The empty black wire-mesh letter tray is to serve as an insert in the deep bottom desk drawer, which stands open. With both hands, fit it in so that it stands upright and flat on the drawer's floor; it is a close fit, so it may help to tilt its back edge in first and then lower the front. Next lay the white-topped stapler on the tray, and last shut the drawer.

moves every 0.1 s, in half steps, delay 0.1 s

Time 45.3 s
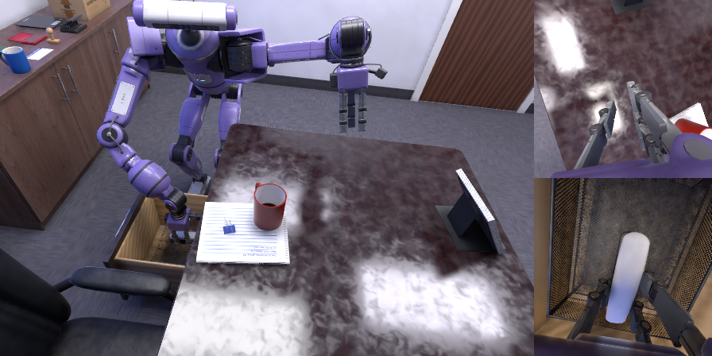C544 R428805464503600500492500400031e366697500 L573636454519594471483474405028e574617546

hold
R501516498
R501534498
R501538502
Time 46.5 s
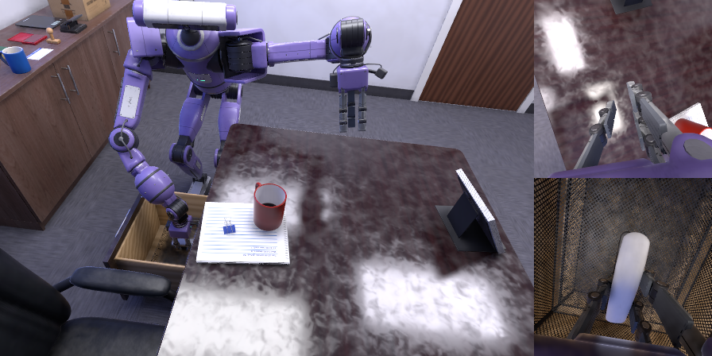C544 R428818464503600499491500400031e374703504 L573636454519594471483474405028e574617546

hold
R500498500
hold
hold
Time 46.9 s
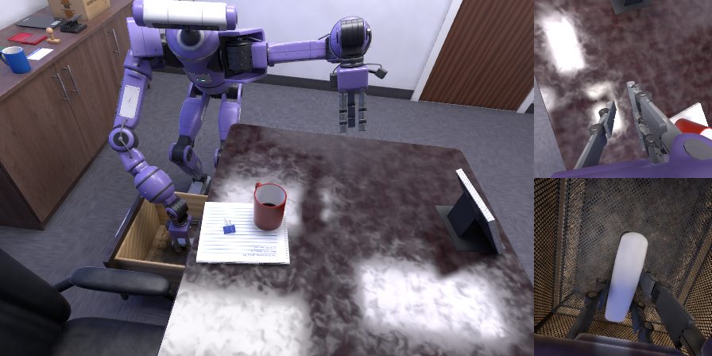C544 R428818464503600499491499400053e374703504 L573636454519594471483474405028e574617546

hold
hold
hold
hold
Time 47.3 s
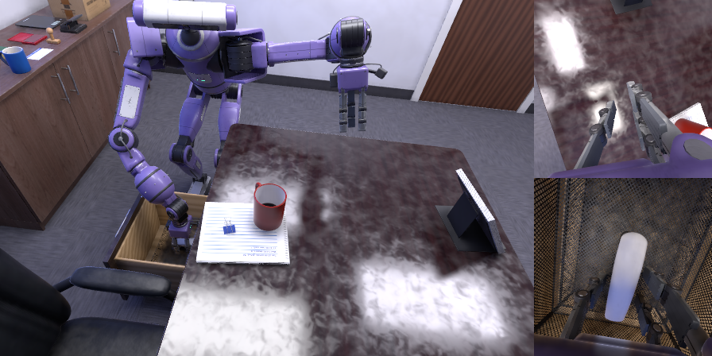C544 R428818464503600499491499400060e374703504 L573636454519594471483474405028e574617546

hold
hold
R500502500
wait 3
R500474500
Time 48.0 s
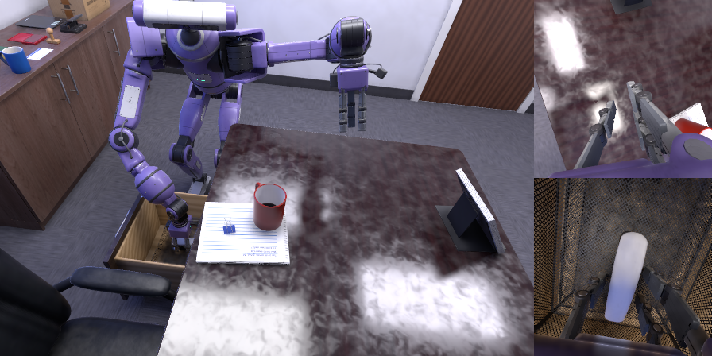C544 R428818464503600499491499400060e374703504 L573636454519594471483474405028e574617546

R500446500
R499428498
R500424500502500501500
R498416499e458454477
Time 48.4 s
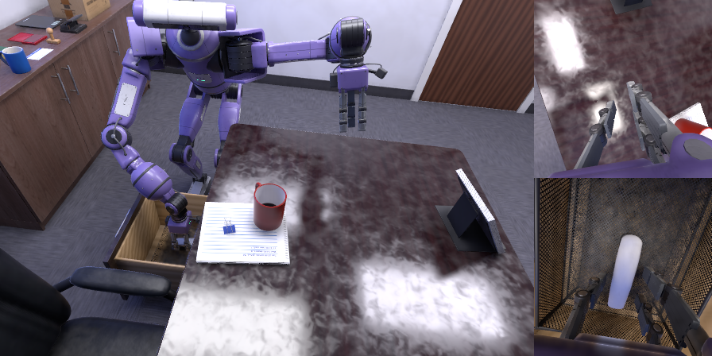C544 R428807464503600499491499400060e365696500 L573636454518594471483474405028e574617546

R494410500502504499500e456450478
R490404499505508495500
R487402501508512494500
R483400504508514494500
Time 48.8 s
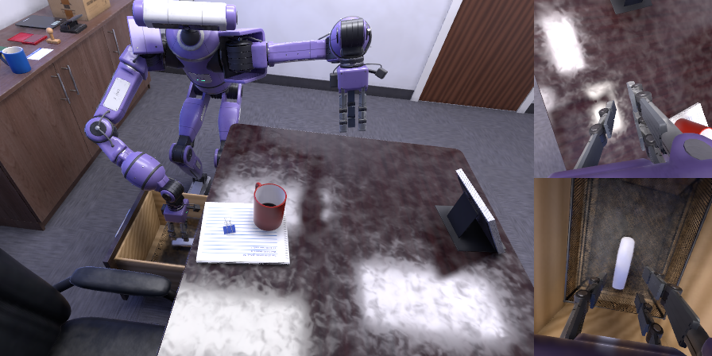C544 R426787464505600500487501401060e354686497 L573636454518594471483474405028e574617546

R481400503508516492460
R472402503511520490460
R464408503511522488460
R451426504514526487500
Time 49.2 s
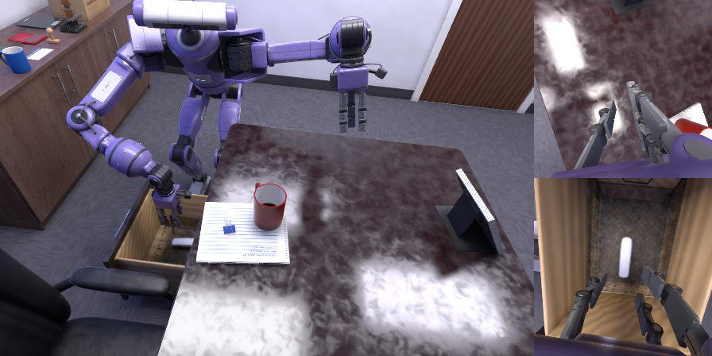C544 R421765465512599505474508404055e341675499 L573636454518594471483474405028e574617546

R438448507514530485460
R428470508515532483470e430466546
R424484507515532483500
R424492507514532485500
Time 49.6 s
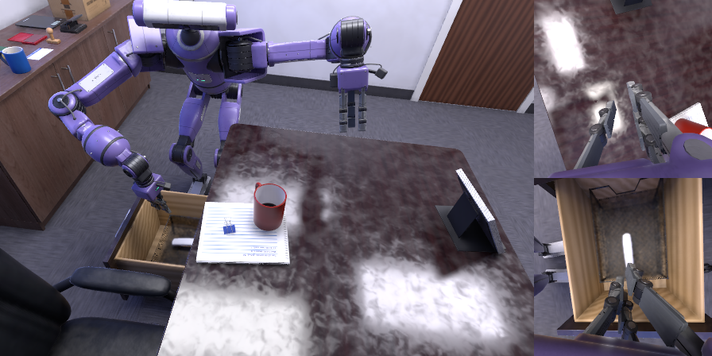C544 R407755466525596510455521413000e326668509 L573636454518594471483474405028e574617546

R424496507514532485500
R424496507514530485500
R424494507515530483500
R424494507513532483500
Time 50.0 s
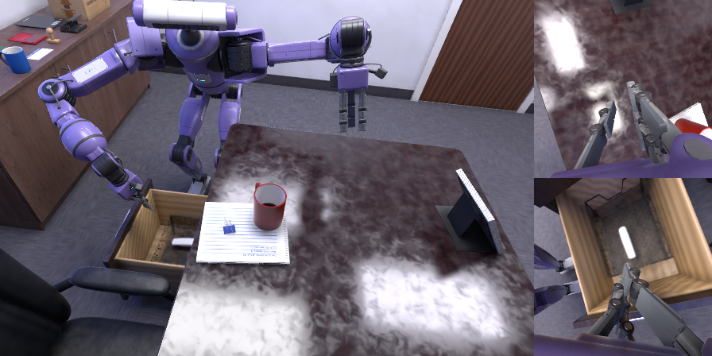C544 R391754468538592513440535429000e316664521 L573636454518594471483474405028e574617546

R424496507512532485500
R424496507514532485500
R424494507514530485500
R424494507512530485500
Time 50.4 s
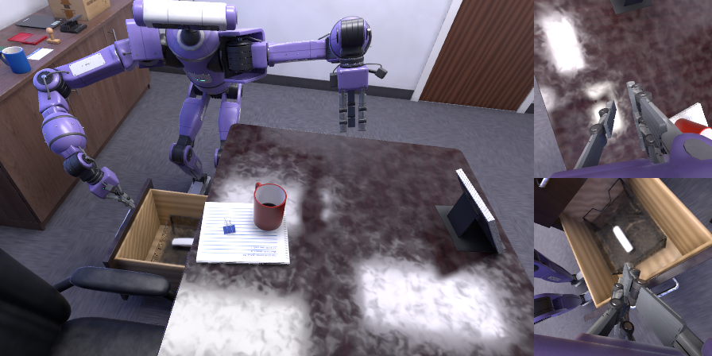C544 R374753469552585510430549449000e309660531 L573636454518594471483474405028e574617546

R424496507512532485500
R424496507514532485500
R426498508514530485500e489492526
R430518507512528487500e495506517
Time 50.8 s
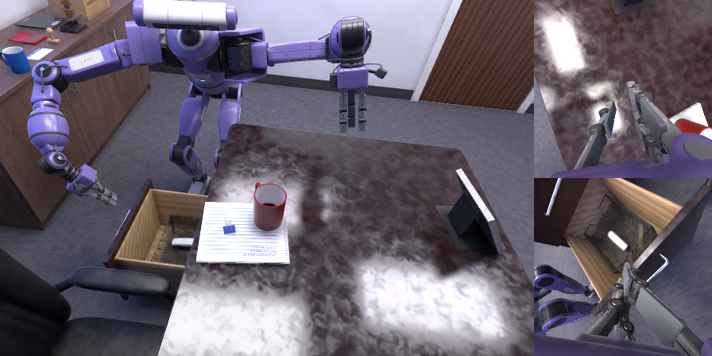C544 R357752471563577505427562472000e306658539 L573636454518594471483474405028e574617546

R441542505511526488500
R468568502508518492500
R492582500503508497500
R508586500
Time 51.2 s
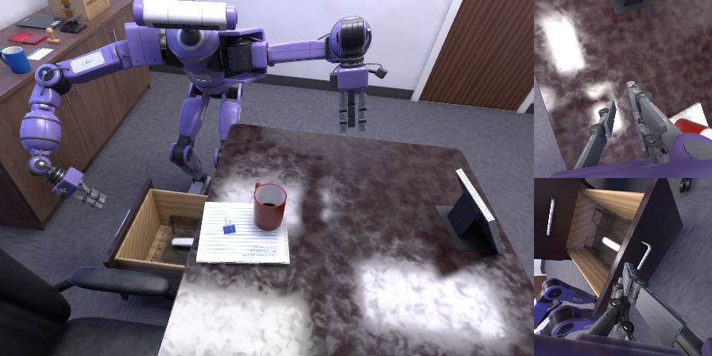C544 R347762472570572499429569488000e308668539 L573636454518594471483474405028e574617546

R515584500
R526570496
R538552496
R547526496
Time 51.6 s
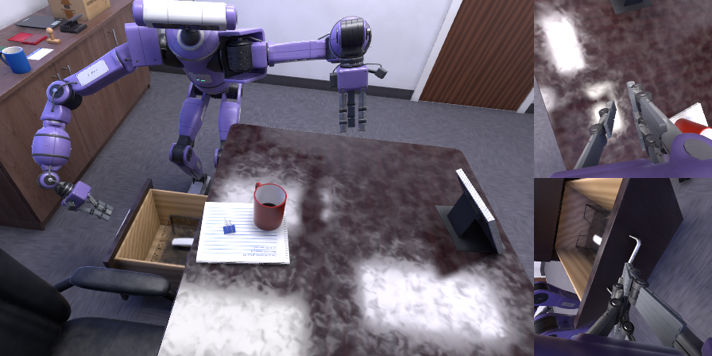C544 R351779471570571499429569488000e315680535 L573636454519594471483474405028e574617546

R547508496
R530500497500502500500
R511500499
R500500500500500500500
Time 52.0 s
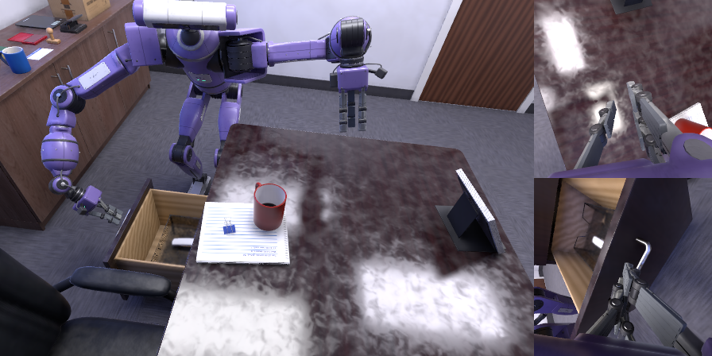C544 R359781471570572499429569489000e315681535 L573636454519594471483474405028e574617546

hold
hold
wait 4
R515500498
R532500496
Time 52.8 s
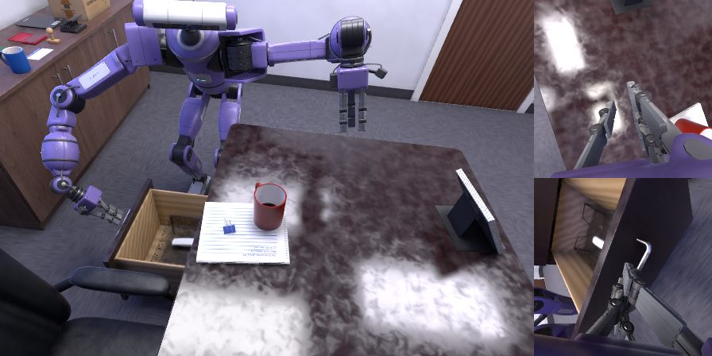C544 R360781470570572499429569488000e316681535 L573636455519594471483474405028e574617546

R545500495
R551498495
R559498495
R572500492e509502482
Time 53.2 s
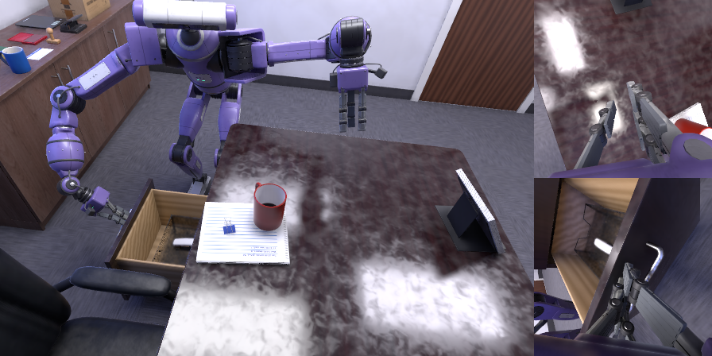C544 R370781469569572498428568489000e316681533 L573636454519594471483474405028e574617546

R581498492
R583498493
R587498492
R593498491
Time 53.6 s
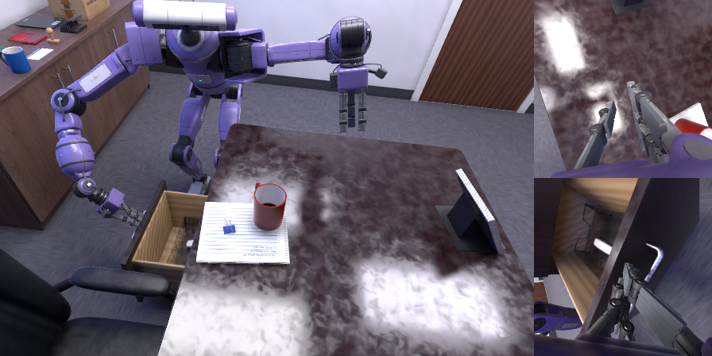C544 R386781468569572498428568489000e319682529 L573636455519594471483474405028e574618546

R597498492
R595498492
R595498492
R595498492
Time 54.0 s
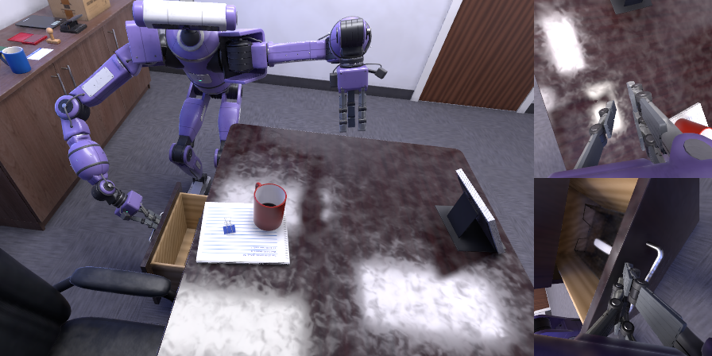C544 R405781465569572498428569489000e325685522 L573636454519594471483474405028e574618546

R597498492
R595498492
R595498492
R595498492e551508455
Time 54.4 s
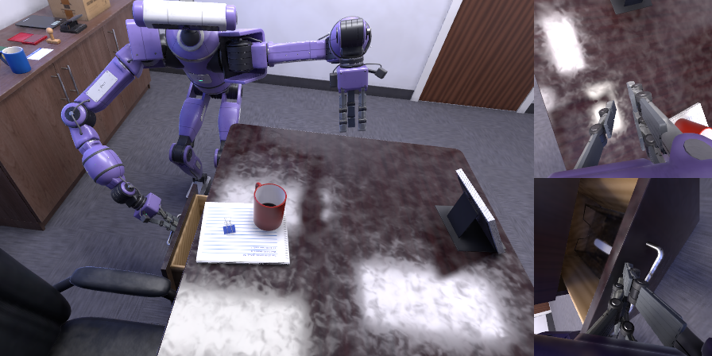C544 R425781463569572498428569489000e334688514 L573636454519594471483474405028e574618546

R597498492
R595498492
R593498493
R591498493
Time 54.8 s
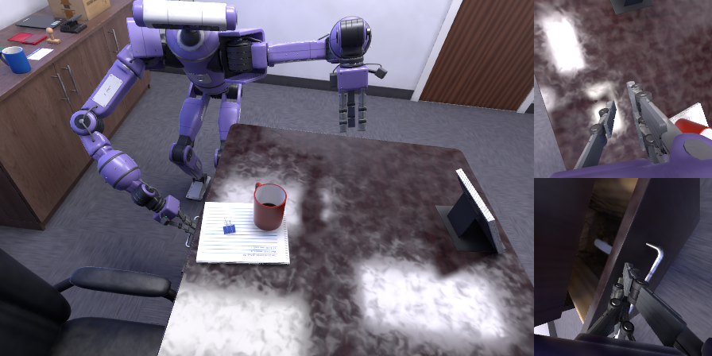C544 R444781461569572498428569489000e345689505 L573636454519594471483474405028e574618546

R584498495
R576498495
R563500496
R555500496
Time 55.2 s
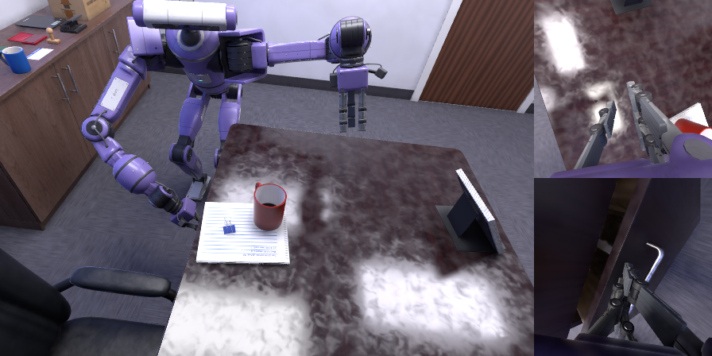C544 R459781460569572498428569489000e357691499 L573636454519594471483474405028e574618546

R546500498
R540498498
R532498498
R525500498
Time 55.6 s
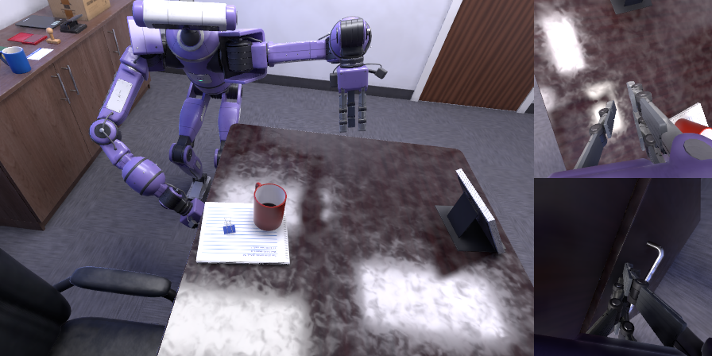C544 R467781459570572498428569489000e363691497 L573636454519594471483474405028e574618546

R515500500
hold
hold
hold
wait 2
